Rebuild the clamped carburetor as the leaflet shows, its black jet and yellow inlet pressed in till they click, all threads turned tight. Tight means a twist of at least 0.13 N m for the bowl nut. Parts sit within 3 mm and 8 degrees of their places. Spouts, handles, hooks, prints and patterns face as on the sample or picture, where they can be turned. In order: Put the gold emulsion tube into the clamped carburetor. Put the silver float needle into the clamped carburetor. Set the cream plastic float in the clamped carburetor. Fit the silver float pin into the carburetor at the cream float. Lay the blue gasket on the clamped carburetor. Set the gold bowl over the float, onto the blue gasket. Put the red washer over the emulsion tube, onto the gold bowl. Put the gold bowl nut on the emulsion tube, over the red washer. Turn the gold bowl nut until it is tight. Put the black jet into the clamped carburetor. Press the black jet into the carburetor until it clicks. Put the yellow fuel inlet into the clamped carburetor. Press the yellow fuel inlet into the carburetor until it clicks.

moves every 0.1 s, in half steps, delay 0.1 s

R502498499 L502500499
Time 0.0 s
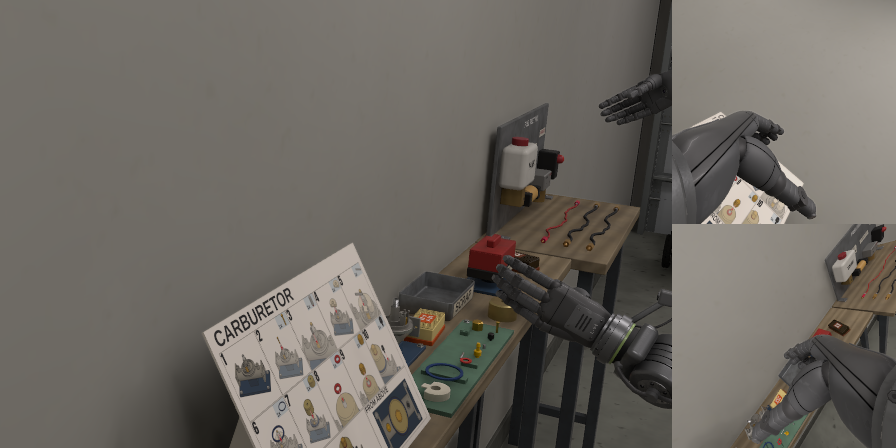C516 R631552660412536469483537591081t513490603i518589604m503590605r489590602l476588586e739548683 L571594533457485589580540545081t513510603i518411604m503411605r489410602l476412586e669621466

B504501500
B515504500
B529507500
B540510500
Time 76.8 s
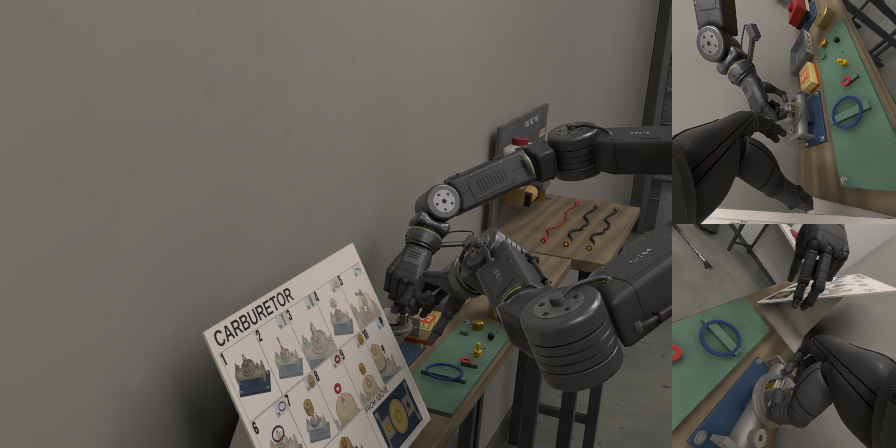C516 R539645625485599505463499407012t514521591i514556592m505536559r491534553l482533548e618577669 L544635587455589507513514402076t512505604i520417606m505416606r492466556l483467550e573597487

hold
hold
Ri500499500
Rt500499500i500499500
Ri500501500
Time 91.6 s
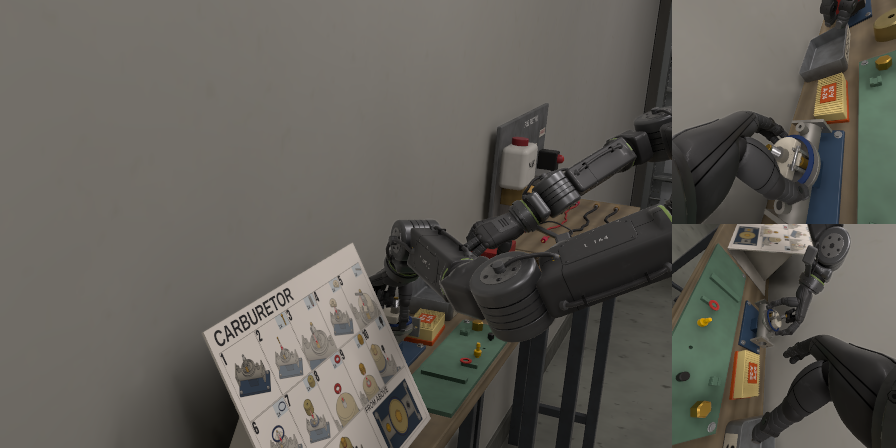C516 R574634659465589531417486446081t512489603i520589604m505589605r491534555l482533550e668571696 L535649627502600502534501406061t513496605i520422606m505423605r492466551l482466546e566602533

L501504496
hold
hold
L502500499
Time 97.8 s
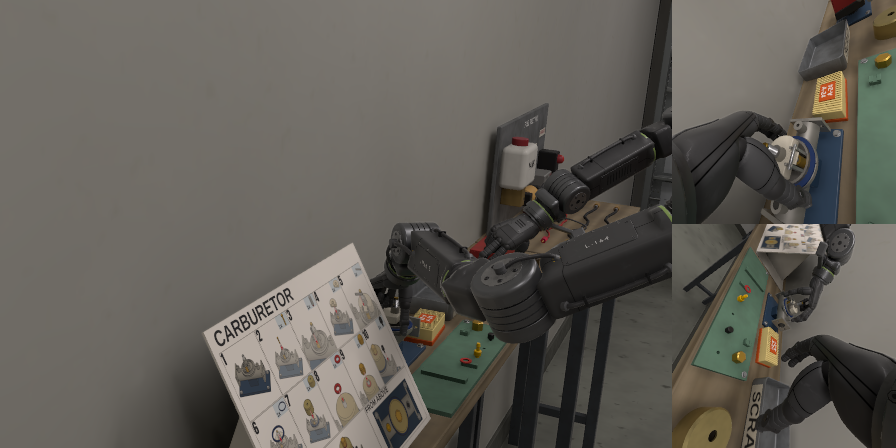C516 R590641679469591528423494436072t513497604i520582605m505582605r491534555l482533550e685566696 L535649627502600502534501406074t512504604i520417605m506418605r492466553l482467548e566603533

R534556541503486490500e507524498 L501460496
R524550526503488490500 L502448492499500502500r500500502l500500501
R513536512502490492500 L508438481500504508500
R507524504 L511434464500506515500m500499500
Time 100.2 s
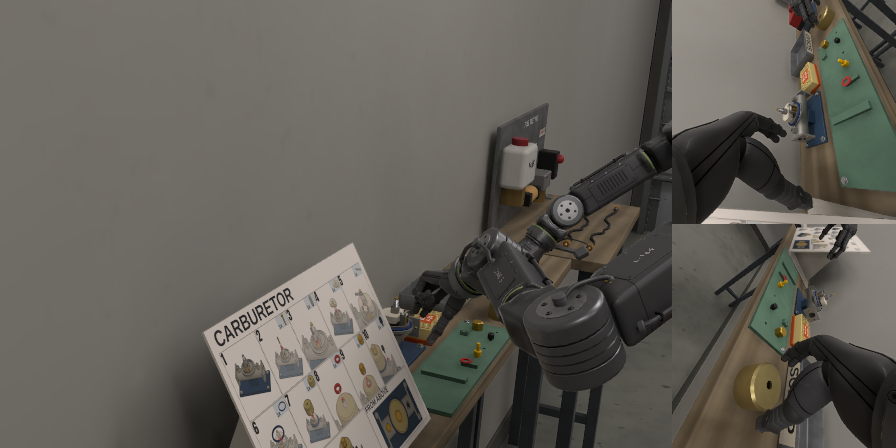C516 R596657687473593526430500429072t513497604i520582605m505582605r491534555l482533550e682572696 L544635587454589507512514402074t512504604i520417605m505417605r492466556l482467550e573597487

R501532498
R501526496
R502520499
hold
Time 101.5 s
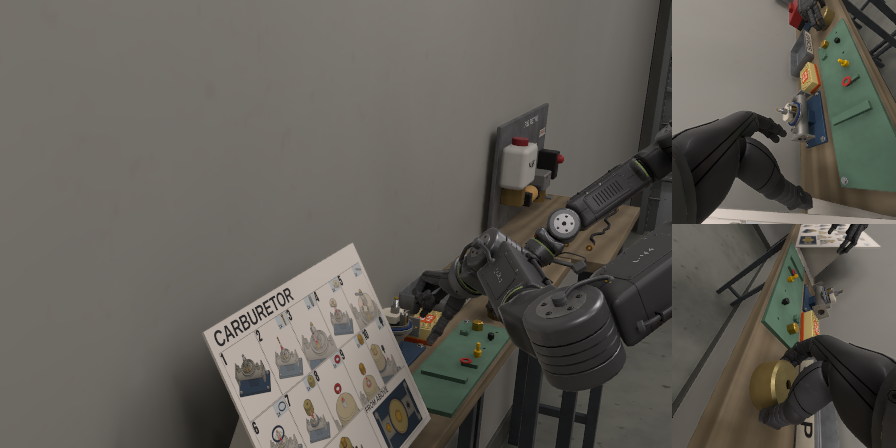C516 R596663687473593526429500429057t513505604i520574605m505575605r491534555l482533550e680575696 L544635587454589507512514402074t512504604i520417605m505417605r492466556l482467550e573597487

Rt500501500i500499500m500495500
Rt500505500i500498500m500499500
Rt500510500i500496500m500497500r500500498l500500498
Rt500515499i500494500m500495499
Rt501513499r500500497
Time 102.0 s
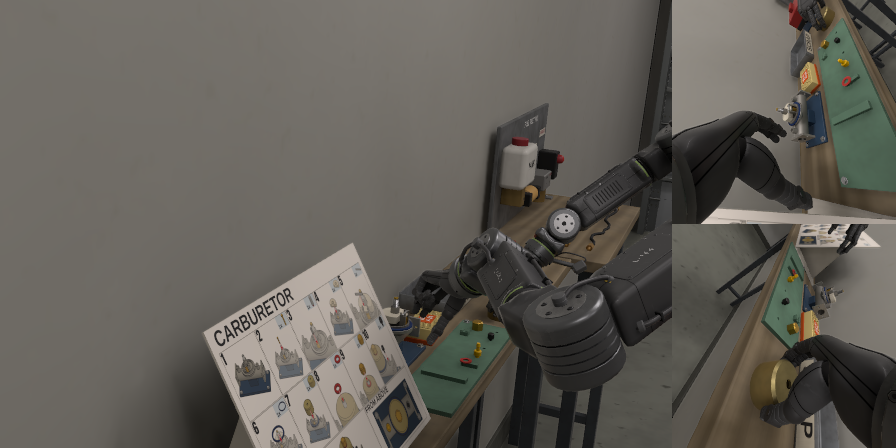C516 R596663687473593526429500429054t513507604i520573605m505574605r491534554l482533549e680575696 L544635587454589507512514402074t512504604i520417605m505417605r492466556l482467550e573597487

Rt501513499i499493500m500493499l501500498
Rr500500498
Rr500500498l501500498
hold
Rr500500498l500500498
hold
Rr500501498l500500498 Li500499500m500501500
Lt500502500i498498500m499512499
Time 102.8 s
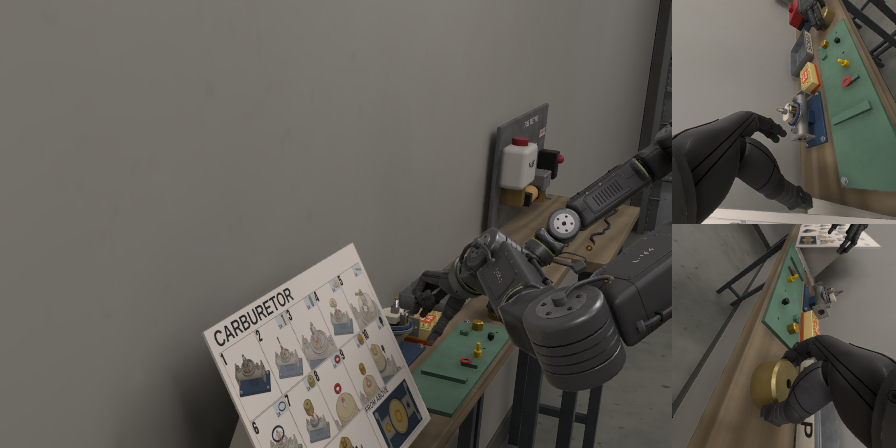C516 R596663687473593526429500429053t513507604i520573605m505573605r492534549l482533544e680575696 L544635587454589507512514402074t512504604i520417605m505417605r492466556l482467550e573597487

Lt501504499i496496499m499534486
Lt500505499i494495499m500540470
Rr500501499l500501500 Lt500505499m501530462
Li497498499
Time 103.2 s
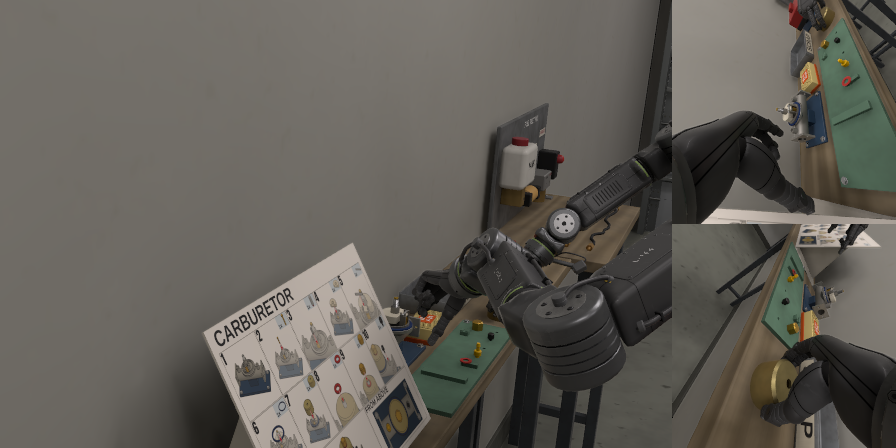C516 R596663687473593526429500429053t513507604i520573605m505573605r492535548l482533544e680575696 L544635587454589507512514402061t512510603i514412604m505460576r492466556l482467550e573597487

hold
Lm500501496
Lm500500498
hold
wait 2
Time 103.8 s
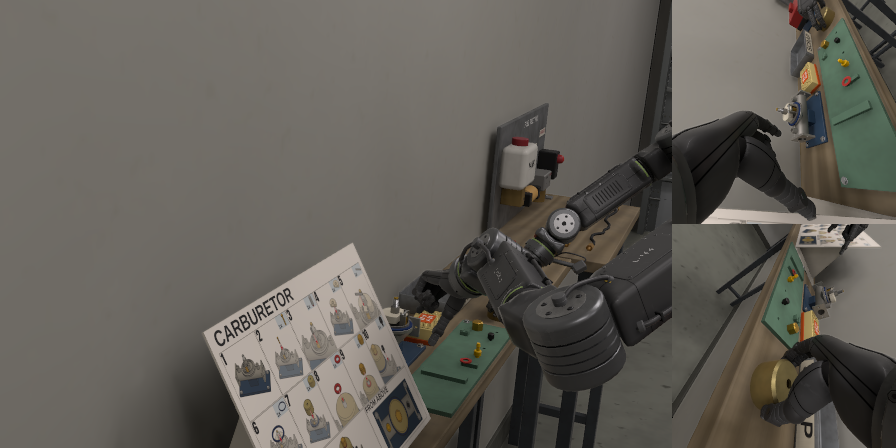C516 R596663687473593526429500429053t513507604i520573605m505573605r492535548l482534544e680575696 L544635587454589507512514402061t512511603i513411604m505463563r492466556l482467550e573597487

hold
R502494499 Lt500499500i500503501
R501488498 Lt500493502i500511498
R499470496 Lt501490499i500517489
R496450493 Lt500488495i500514487
R488424484e512462503 Lt500488488i500510490
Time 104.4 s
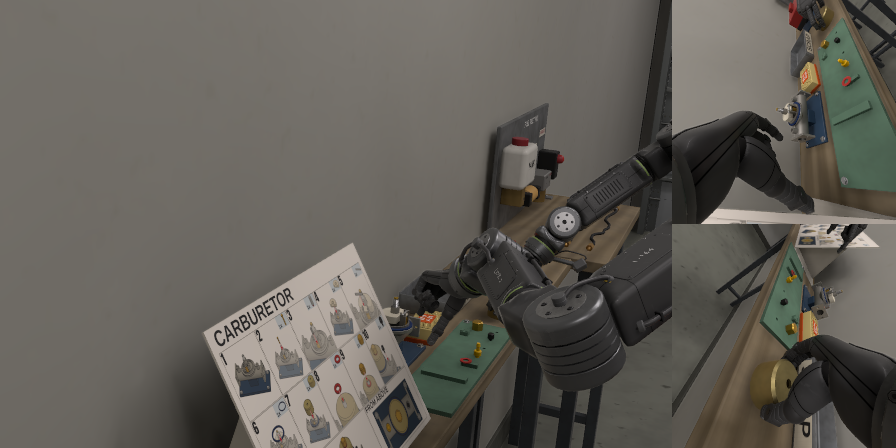C516 R596662687473593526430500429053t513507604i520573605m505573605r492535548l482534544e681574696 L544635587454589507512514402048t512505604i513424601m505463563r492466556l482467550e573597487

R478406475 Lt500490488i501510497
R462398458 Lt501489492i501506500
R448404443501500498500 Lt501489496i501505500
R432420428 Lt500499500i500502499m500500499
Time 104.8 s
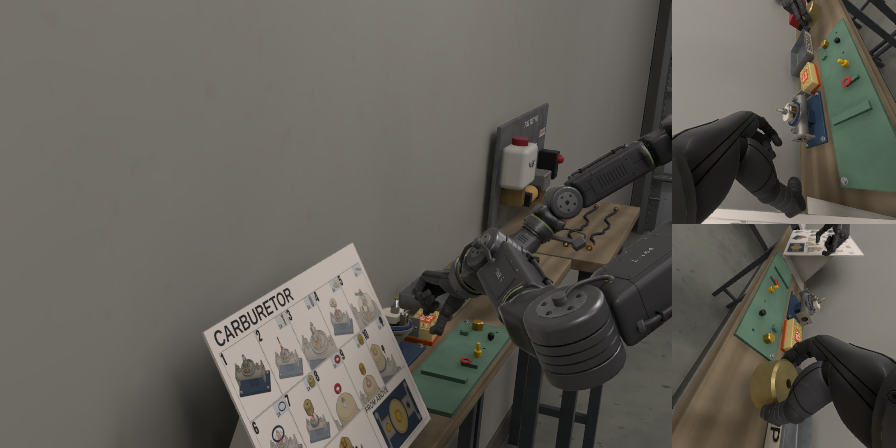C516 R592648683473593526429500429053t513507604i520573605m505573605r492535548l482534544e682569697 L544635587454589507512514402027t513490592i514437592m505463563r492466556l482467550e573597487

R419438416 Lt499501499i500505499m500500497r500500498l500500499
R411456407 Lt500498499i500501500m500501500r499500500l500500501
R406468401e386492489 Lm500500501
R405474399e380496481 Lt501497500r500500501
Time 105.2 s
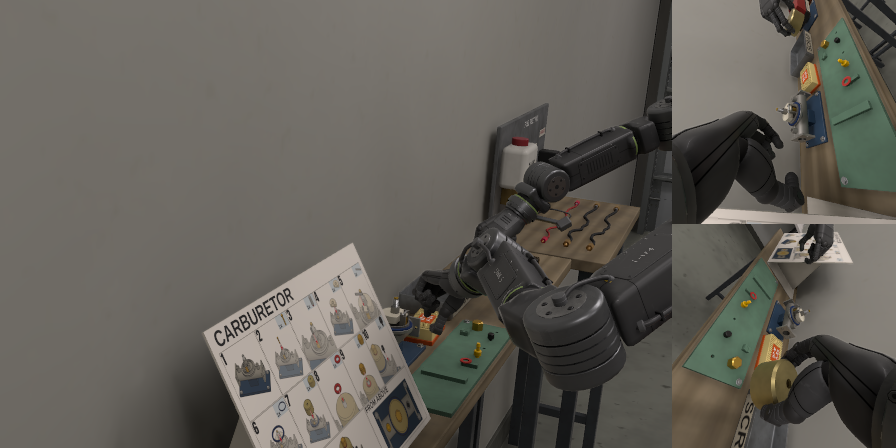C516 R578636669474593527430501429053t513507604i520573605m505573605r492535548l482534544e666565696 L544635587454589507512514402019t513485590i514441591m505464562r491466555l482467550e573597487

R405478399e381496473 Lt500501500i500501500l501500500
R405478399e379500464 Lt500499500i500499500
R405480399e381502457 Li500499500
R405482399e384502447 Lt500498500
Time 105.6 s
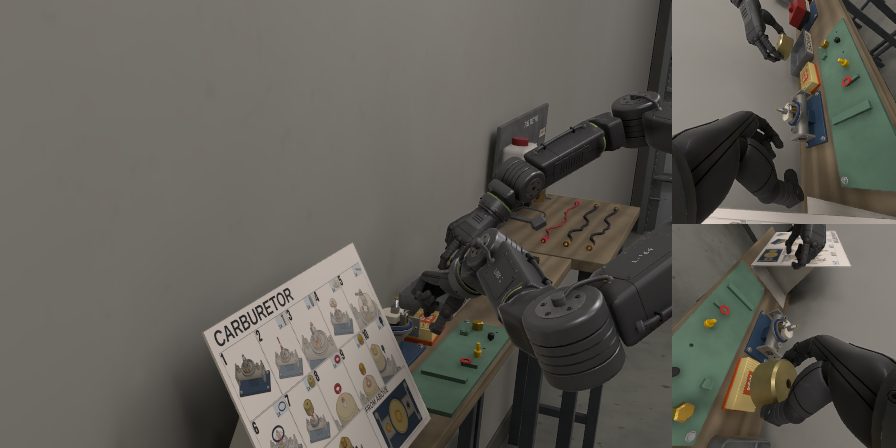C516 R561633653474593527429501429053t513507604i520573605m505573605r492535548l482534544e647565691 L544635587454589507512514402018t514483590i514440591m505463562r492466556l482467550e573597487

R404482401e387502437 Le496494501
R409484404e393502433
R414488410
R428496425
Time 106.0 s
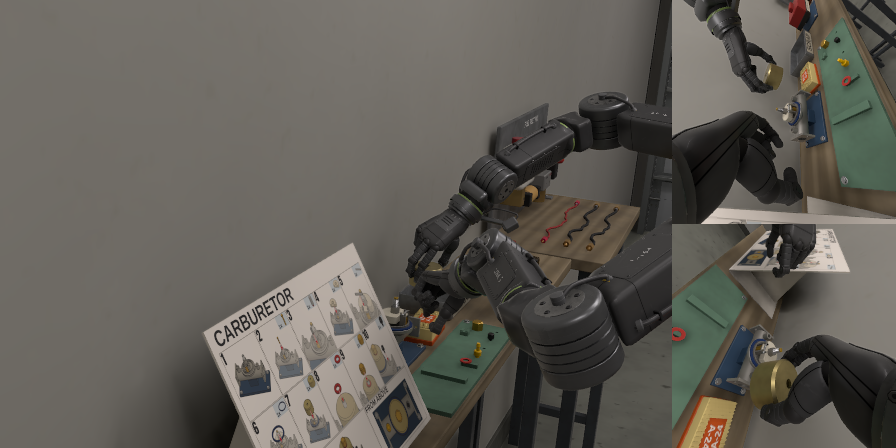C516 R545630637474593527429501429053t513507604i520573605m505573605r492535548l482534544e629565681 L544635587454589507512514402017t514482590i514440591m505463562r492466556l482467550e573596487

R445504440
R466510461
R482510478
R492506491
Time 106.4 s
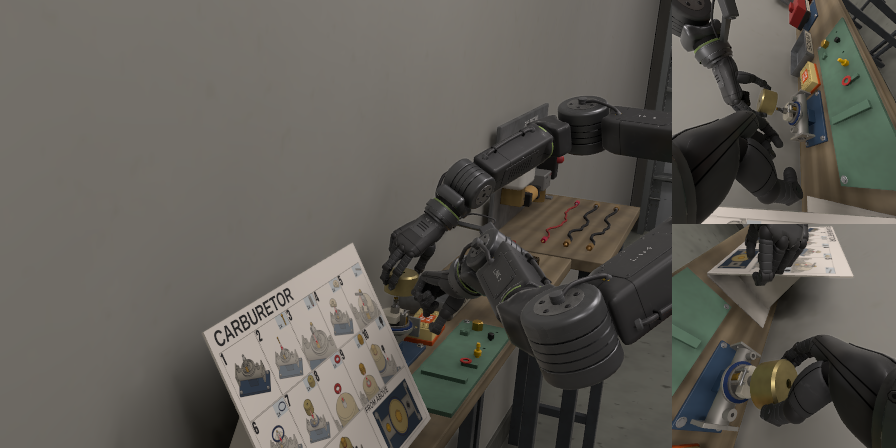C516 R536631628474593527429501429053t513507604i520573605m505573605r492535548l482534544e621567673 L544635587455589507512514402017t514482590i514440591m505463562r492466556l482467550e573596486

hold
hold
hold
hold
hold
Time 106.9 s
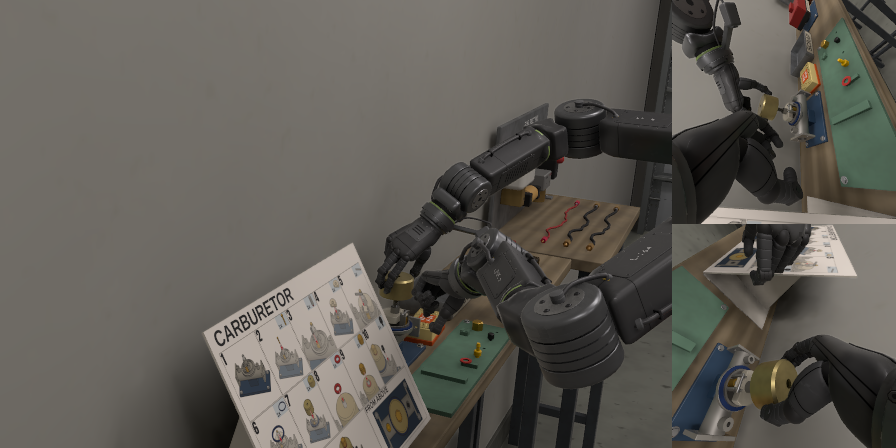C516 R535632627474593527429500429053t513507604i520573605m505573605r492535548l482534544e620567673 L544635587455589507512514402017t514482590i514440591m505463562r492466556l482467550e573596486

R504500501
R506500502 L503498503
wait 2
R504498501
Rt499513499r500501499l500501499
hold
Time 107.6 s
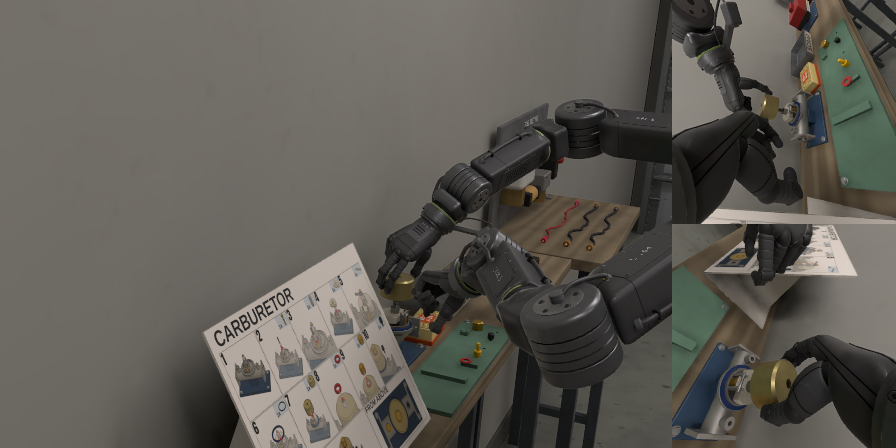C516 R535632627474593527429500429053t513507604i520573605m505573605r492535548l482534544e621567673 L544635587455589507512514402017t514482590i514440591m505463562r492466556l482467550e573596487

hold
hold
R504500501
R504502501498500499500
R503506503
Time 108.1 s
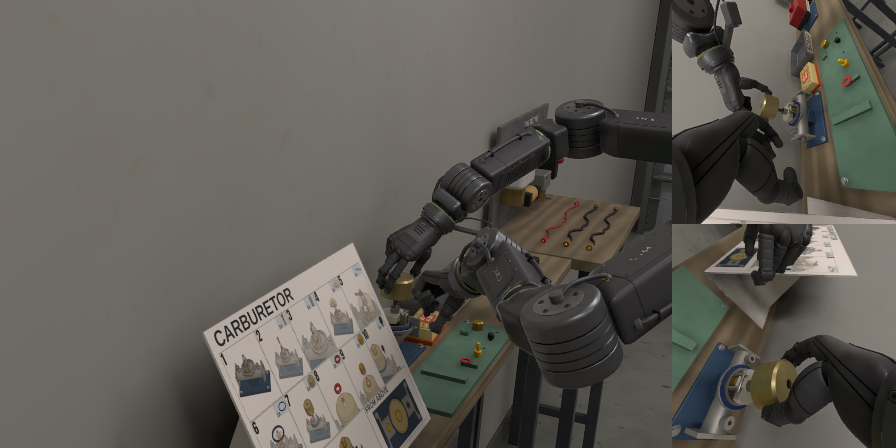C516 R535632627474593527429500429053t512507604i520573605m505573605r492536547l482535543e621567673 L544635587455589507512514402017t514482590i514440591m505463562r492466556l482467550e573596487

R501508502t501513499
R502510501
R502512499
R504516499
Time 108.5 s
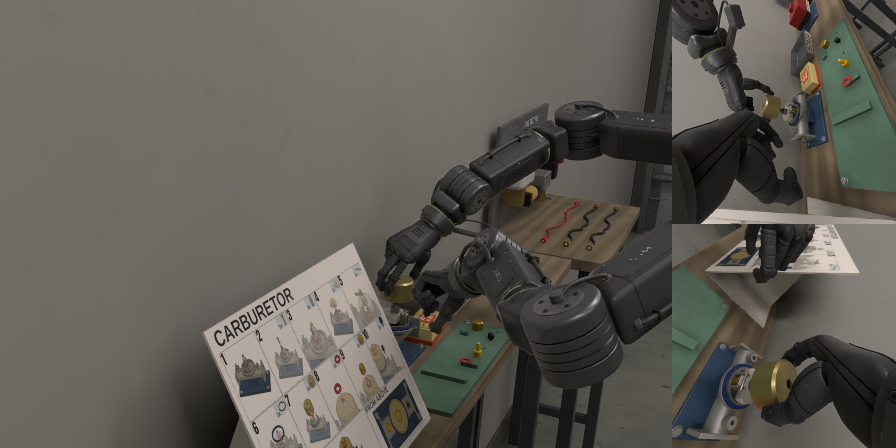C516 R535633628474593526429500429053t512507604i520573605m505573605r492536547l482535543e621568673 L544635587455589507512514402017t514482590i514440591m505463562r492466556l482467550e573596487

R504518501
R504522501
R504524501
R502524499
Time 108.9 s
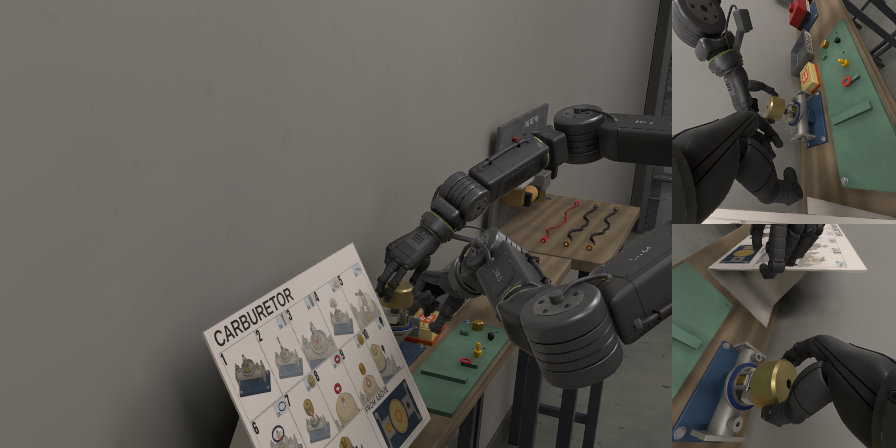C516 R535637628474593526429500429053t512507604i520573605m505573605r492536547l482535543e620571673 L544635587455589507512514402017t514482590i514440591m505463562r492466556l482467550e573596487

R502524499
R504526499t502513499
R504524501
R504524501
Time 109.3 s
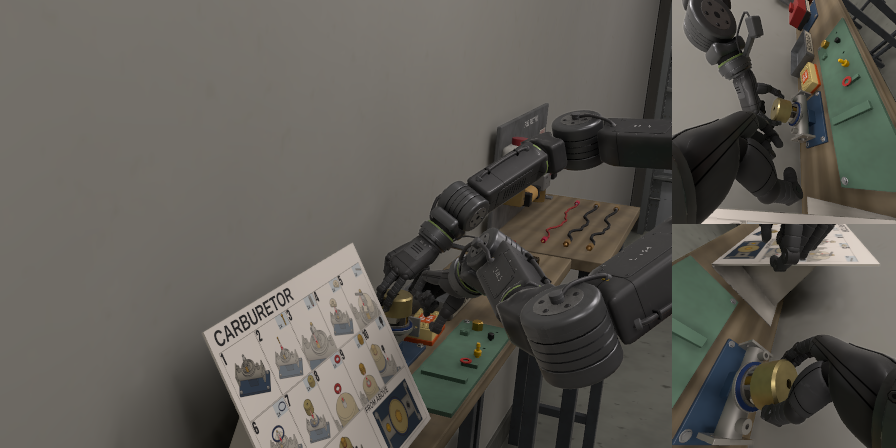C516 R535641628474593526429500429053t512507604i520573605m505573605r492536547l482535543e620573672 L544635587455589507512514402017t514482590i514440591m505463562r492466556l482467550e573596487

R502520499
R502514499e492504491
hold
hold
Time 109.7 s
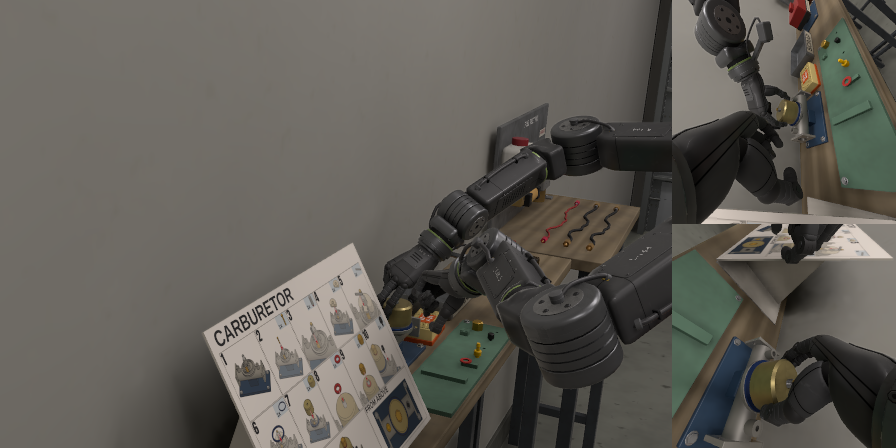C516 R535645628474593526429500429053t513507604i520573605m505573605r492536547l482535543e620575671 L544635587455589507512514402017t514482590i514440591m505463562r492466556l482467550e573596487

hold
hold
Rt500506500i500496500m500497500
Rt500501500i500499500m500499500
Rt500499500i500501500m500501500
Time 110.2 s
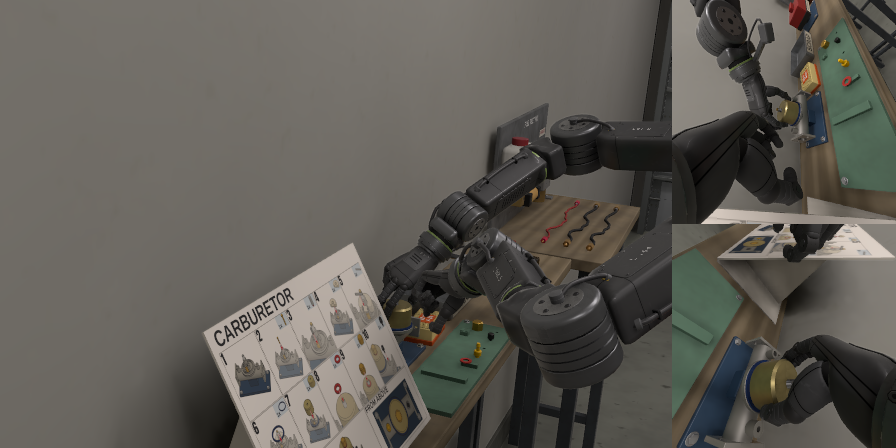C516 R535645628474593526429500429054t513506604i520573605m505574605r492536547l482535543e620575671 L544635587455589507512514402017t514482590i514440591m505463562r492466556l482467550e573596487

Rt500499500i500502500m500502500
Rt500498500i500503500m500503500
Rt500498500i500503500m500503500
R504500501t500493500i500506500m500506500r500500502l500499503
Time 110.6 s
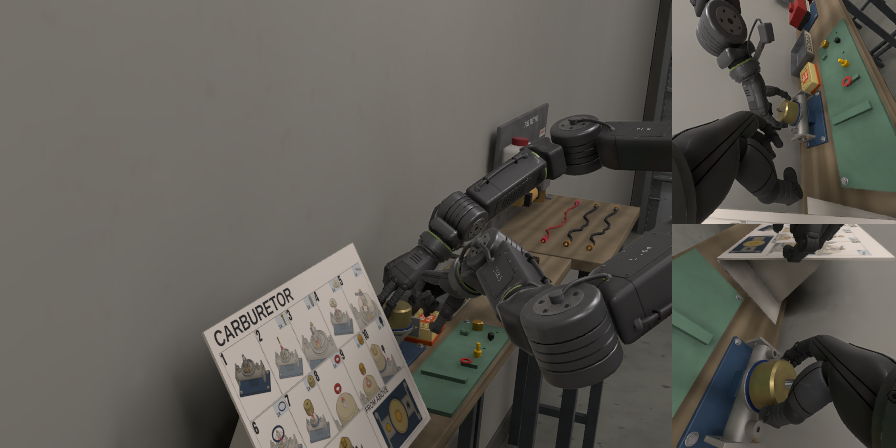C516 R535645628474593526429500429060t513504604i520576605m505577605r492536547l482535543e620575671 L544635587455589507512514402017t514482590i514440591m505463562r492466556l482467550e573596487

Ri500504500m500504500r500499503
Rr500497504l501499505
Rt499499500r500499505l500500503
Rl500500502
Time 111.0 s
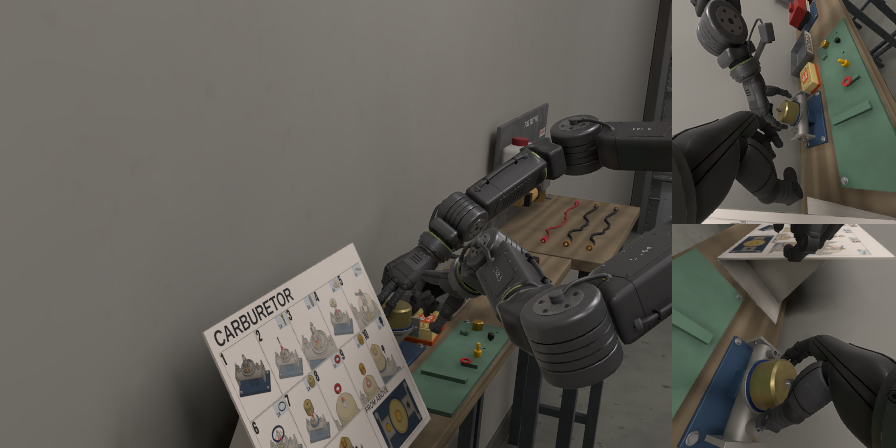C516 R535645628474593526429500429070t513498604i520580605m505580605r492534552l482534547e620575671 L544635587455589507512514402017t514482590i514440591m505463562r492466556l482467550e573596487

Rr500501503l500500501
Rr500500502l500500501
hold
Rl500500501 L505500504
Rl501499501 L511502512499498496500
R502496499l501499501 L523508530498498491500
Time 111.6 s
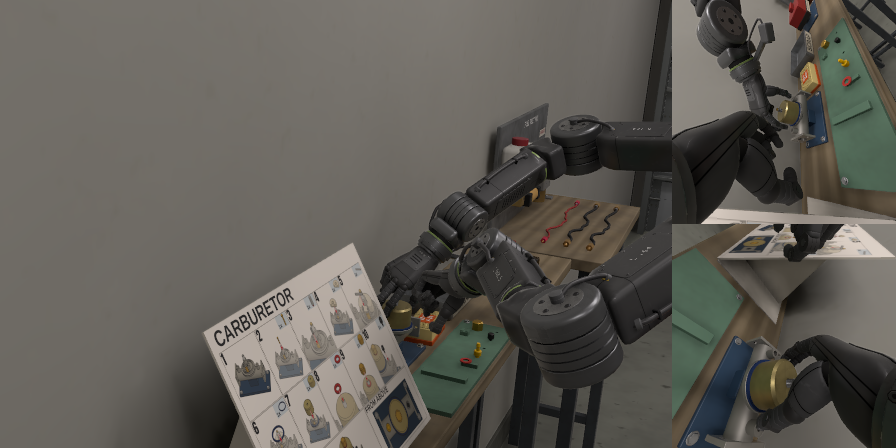C516 R535645628474593526429500429069t512498604i520580605m505580605r492534555l482534549e620575671 L544635588455589507512514402017t514482590i514440591m505463562r492466556l482467550e573596487

R502494499 L535516550498496485500
R504486501 L549522573498496479500
R504476501 L561528591500494473500
R509462505499502502500 L568534601498494470500
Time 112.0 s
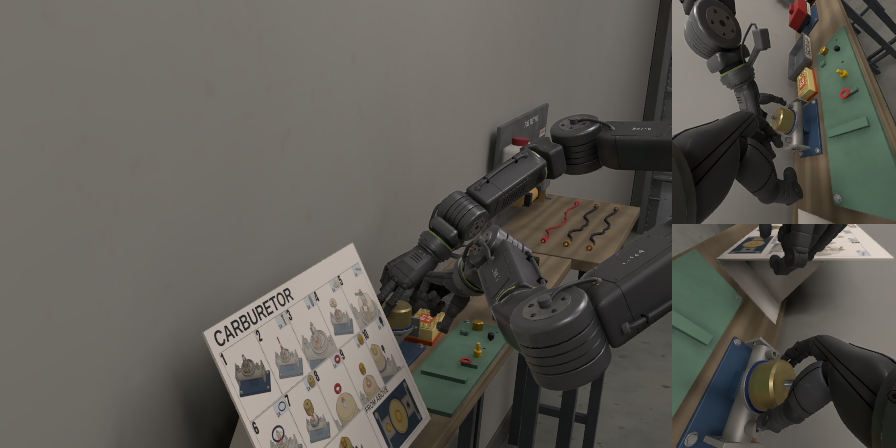C516 R535644627474593526429500429069t512498604i520580605m505580605r492534555l482533550e620574671 L549637594461592506515513402017t514482590i514440591m505463562r492466556l482467550e571600494

R518448509499504502500 L571542604499494468500
R534442525499506504500t500497500i500503500m500503500 L567550597497494468500
R555442541498508506500 L561560585499494468500
R577454558498510508500m500502500 L547564566498494470500
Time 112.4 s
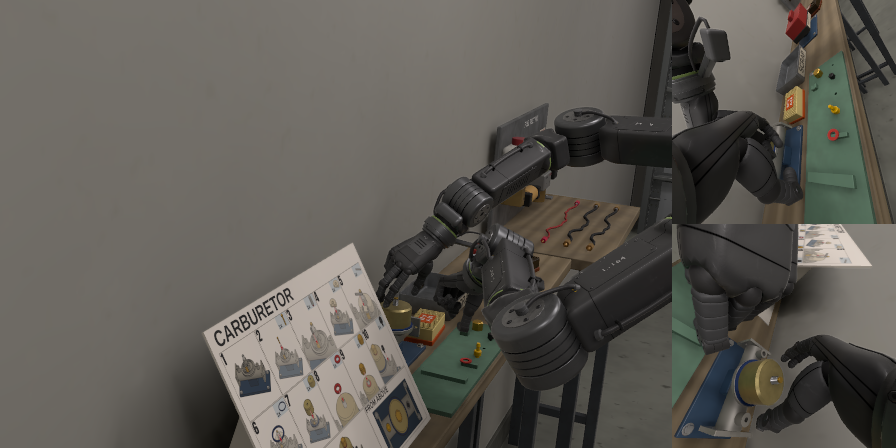C516 R538636630473593526428499431073t512496604i520582605m505582605r492534555l482533550e625570677 L561646613480598503521507403017t514482590i514440591m505463562r492466556l482467550e571610515

R592466571499512510500 L533562545498494472500e514524550
R603480581499514510500 L519550528499494477500e509514532
R609490584499514510500 L511536514501496484500
R607496582499514510500 L505522506501496490500
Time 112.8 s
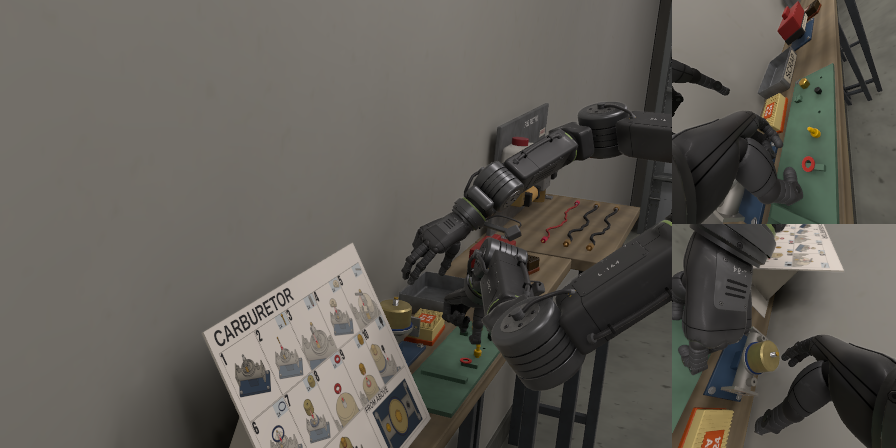C516 R551631640470591527424494435075t512495604i520583605m505583605r492534555l482533550e638569687 L567655620494600501525503403017t514482590i514440591m505463562r492466556l482467550e573613521

R604502579499514510500
R592508569498514508500
R575512556498512508500 L501500498501500498500
R555514539500510506500e566504511
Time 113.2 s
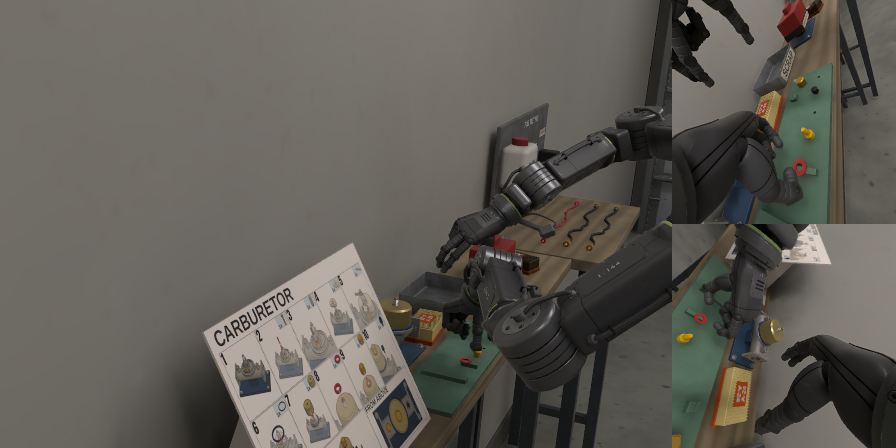C516 R567631653467590529420489441075t512495604i520583605m505583605r492534555l482533550e659572695 L567657621499600502526502404017t514482590i514440591m505463562r492466556l482467550e574614522

R534516525501508504500
R517512511
hold
L501498496
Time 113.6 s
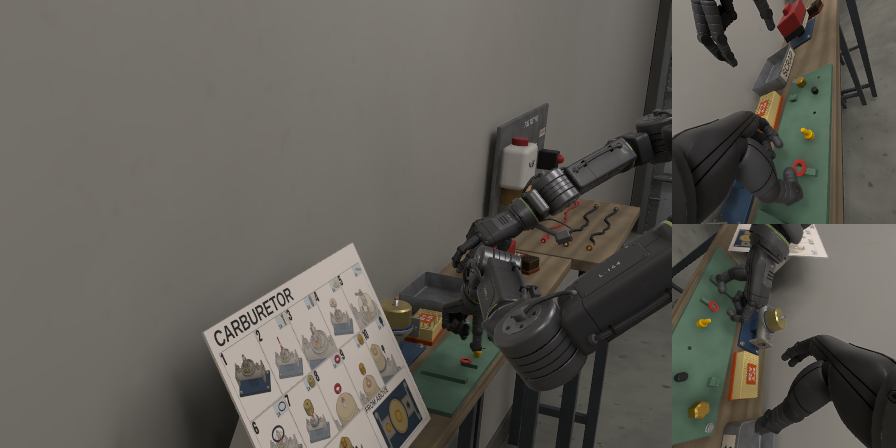C516 R574633659465589530417486446075t512495604i520583605m505583605r492534555l482533550e669573696 L567658621499600502526502404017t514482590i514440591m505463562r492466556l482467550e573614522

hold
hold
R503498497499500502500
hold
L501500496
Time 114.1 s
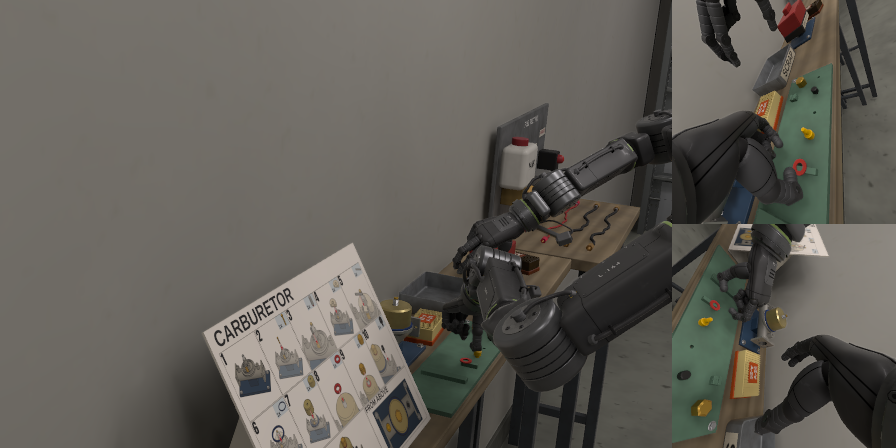C516 R575634659465589530417486446075t512495604i520583605m505583605r492534555l482533550e669573696 L567657621499600502526502404017t514482590i514440591m505463562r492466556l482467550e573614522

R501500498
hold
L501498496
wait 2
L501504498
L501512498
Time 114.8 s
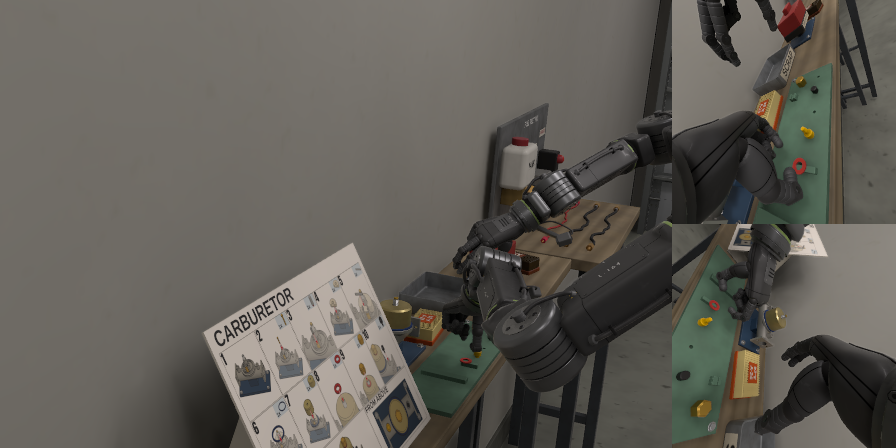C516 R575634659465589530417485446075t512495604i520583605m505583605r492534555l482533550e669573696 L567658620499600502526502404017t514482590i514440591m505463562r492466556l482467550e573614522

L501524498
L501532498
L501534498
L501532496
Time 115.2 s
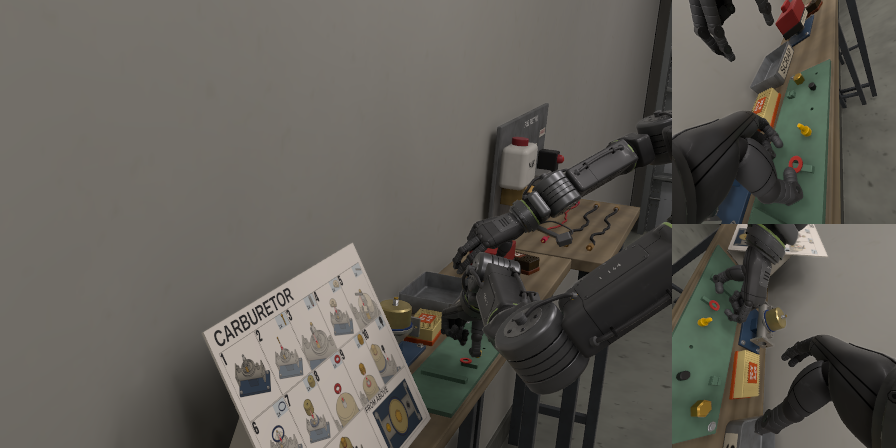C516 R575634659465589530417485446075t512495604i520583605m505583605r492534555l482533550e669573696 L567661621499600502526502404017t514482590i514440591m505463562r492466556l482467550e574615522

L503522497
L501514496
L501506498
hold
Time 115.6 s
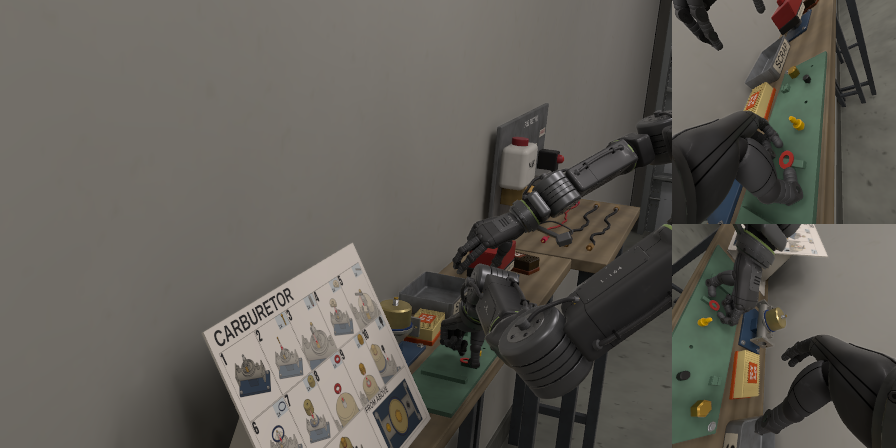C516 R575634659465589530417485446075t512495604i520583605m505583605r492534555l482533550e669573696 L567665620500600502526502404017t514482590i514440591m505463562r492466556l482467550e576617522

hold
hold
Lt501495500i501505500
hold
Li500505500
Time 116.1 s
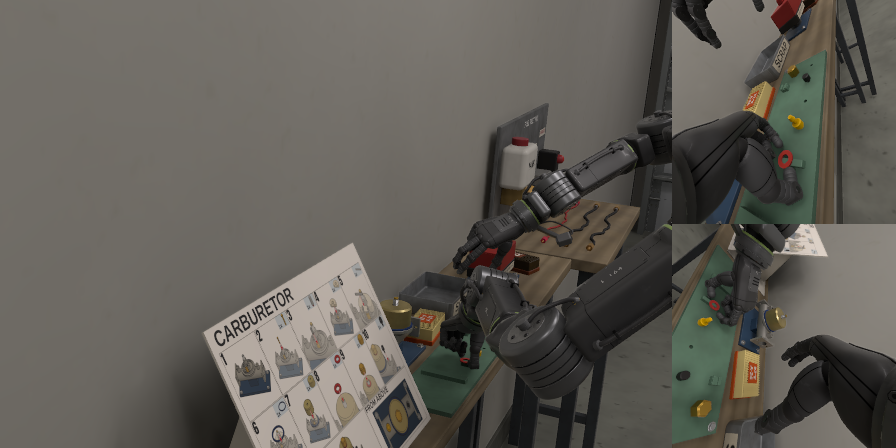C516 R575634659465589530417485446075t512495604i520583605m505583605r492534555l482533550e669573696 L567666621499600502526502404016t514480590i514441591m505463562r492466556l482467550e576617522

Lt500503500i500505500
Lt500503500i501505500
Li501505500
Li501505500
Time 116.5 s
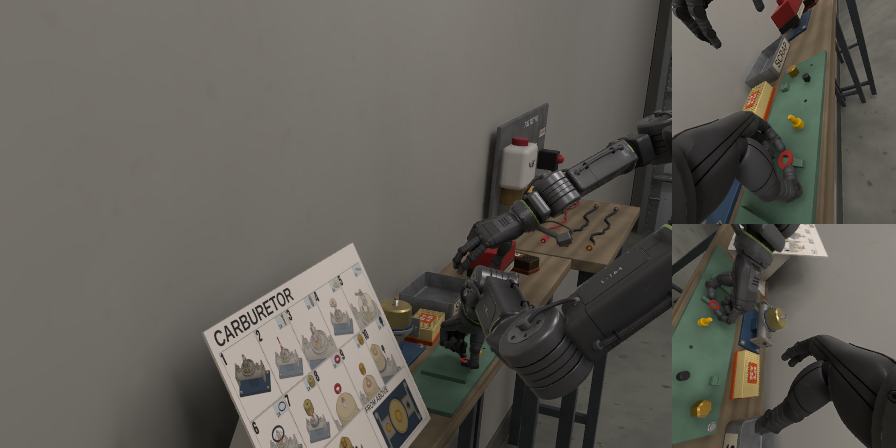C516 R575634659465589530417485446075t512495604i520583605m505583605r492534555l482533550e669573696 L567666620499600502526502404012t514480590i515447592m505463562r492466556l482467550e576617522

Li500505500
Li500505500
Lt500498499i500501499
Lt500497499m500500498r500500498l500500499
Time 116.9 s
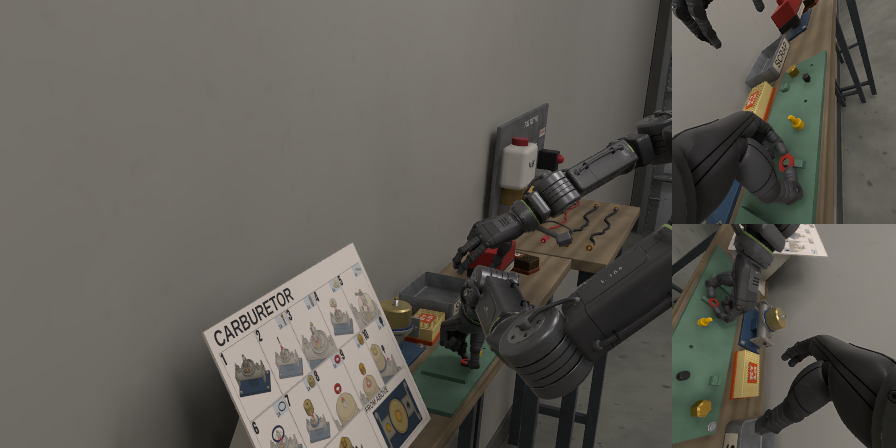C516 R575634659465589530417485446075t512495604i520583605m505583605r492534555l482533550e669573696 L567666621499600502526502404011t514481591i515453592m505463562r492466556l482467550e576617522

Lt500496500i500501499m500500497l500500498
Lr500500498
Lt500499500m500500498r500499498l500500498
hold
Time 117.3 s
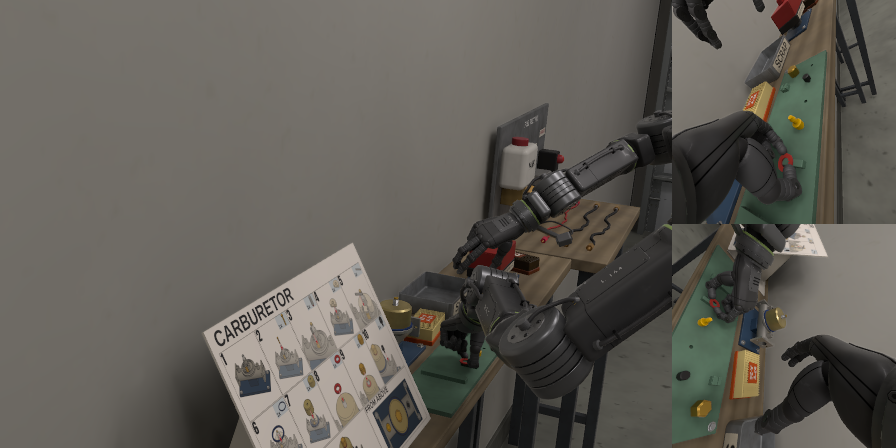C516 R575634659465589530417485446075t512495604i520583605m505583605r492534555l482533550e669573696 L567665621499600502526502404008t514478591i515451592m505463560r492466553l482467548e576617522

hold
Rm500499500
Rt500499500i498502500m499488499
Rt500497499i495504499m499466486
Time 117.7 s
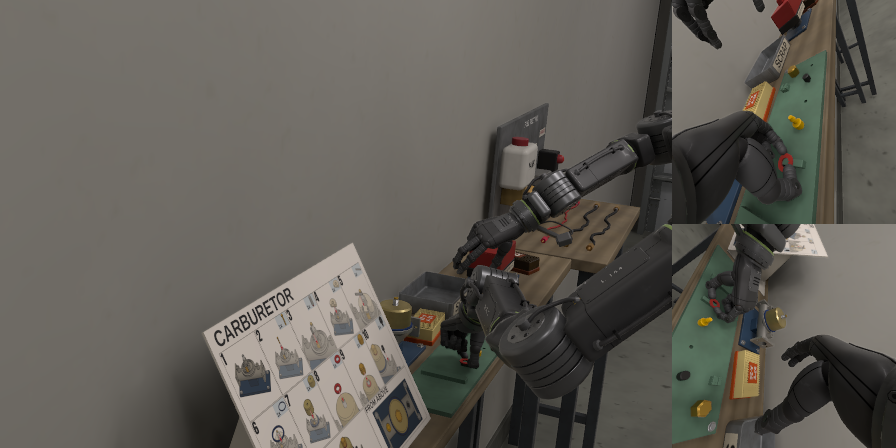C516 R575634659465589530417485446075t512495604i520583605m505583605r492534555l482533550e669573696 L567666621499600502526502404009t514479591i515451592m505463559r492466552l482467547e576617522

Rt500495499i494505499m499460470
Ri495503499m501470462
Ri498502499m500487474
Ri499500500m501497491
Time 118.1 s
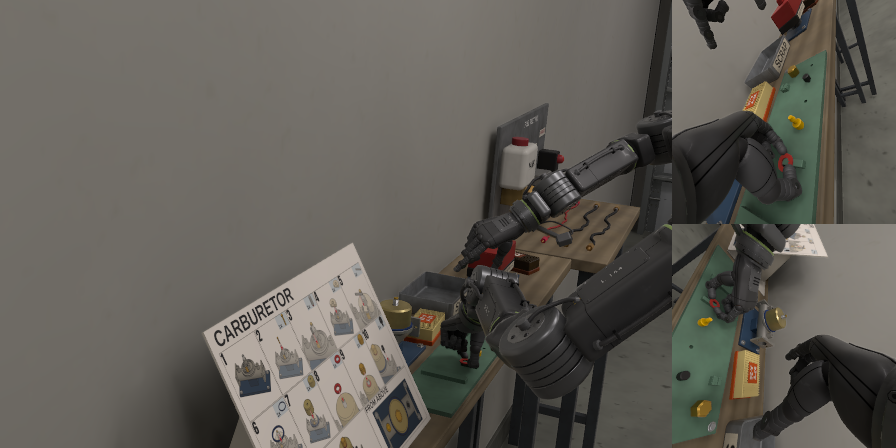C516 R575634659465589530417485446061t512490603i514589604m504540576r492534555l482533550e669573696 L567666621499600502526502404009t514479590i515451592m505463559r492466552l482467547e576617522

Rm500499495
hold
Rt500505501i499494501 L502498499
Rt500510501i499488501 L502494499
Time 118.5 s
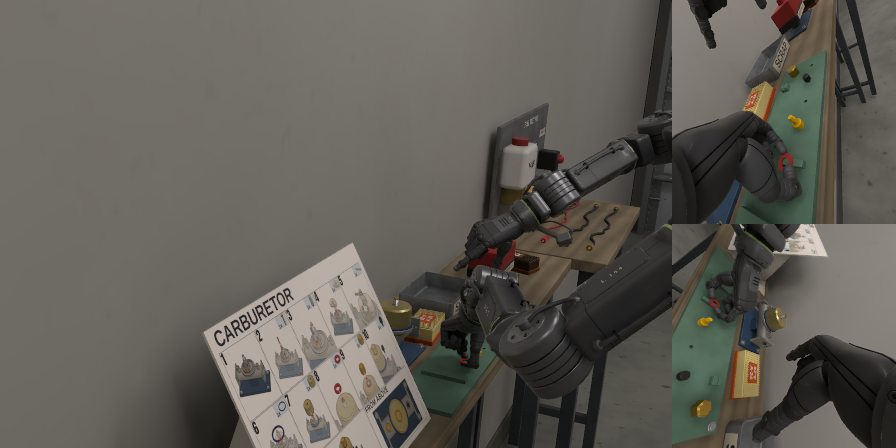C516 R575634659465589530417485446060t512490603i513589604m505536563r492534555l482533550e669573696 L567666621499600502526502404009t514479590i515451592m505463559r492466552l482467547e576617522

Rt500513501i500489501 L499480498
Rt500512500i500489500 L494458498
Rt500511500i500488500 L483432501501500498500
Rt500511500i500489500 L467410507
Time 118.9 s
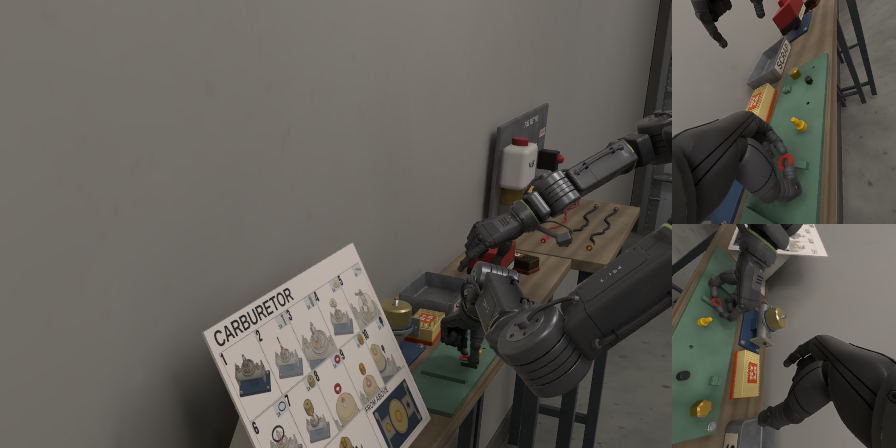C516 R575634659465589530417485446039t512503605i513575606m505536562r492534555l482533550e669573696 L567663621499600502526502404009t514479591i515452592m505463559r492466552l482467547e575616522

Rt500504500i500498500 L444400513501502496500
Rt501508499i501494499m500500498r500500499l500500499 L420400516
Rt500501500i500497500m500501500r500499500l500500501 L403410519501500496500
Rt500503500l500500501 L389426522501500496500
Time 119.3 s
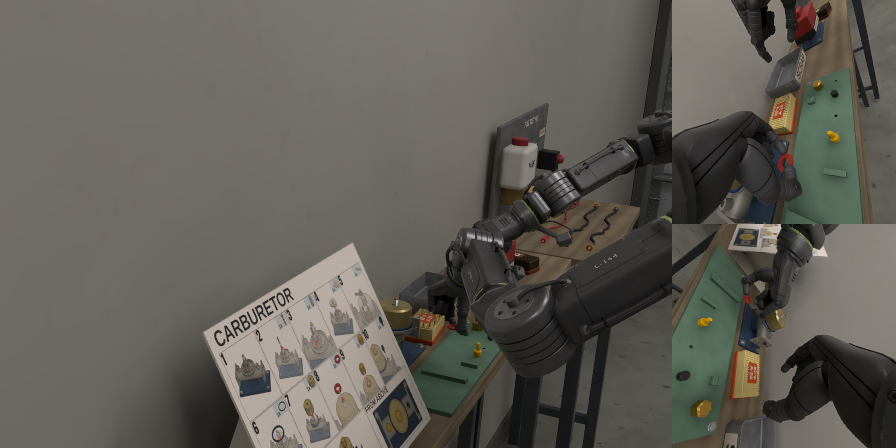C516 R575634659465589530417485446023t513514604i513564605m505536561r492534555l482533549e669573696 L556646623501600502526502403009t514479591i515452592m505463559r492466552l482467547e568607526

Rt500503500i500497500l500500501 L394444521503500497500t499499499i501503498m500500499r500500499l500499499
Rt500501500i500499500 L407464518503500497500
L430482513
L454496507
